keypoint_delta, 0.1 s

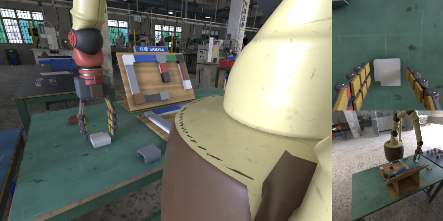R -215 261 485, 0 100 0, -82 0 -57, 70. Base. Camera 307, 1 36 93, 100 -2 0

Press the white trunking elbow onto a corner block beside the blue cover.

R501504500499501500499501500 B500500500
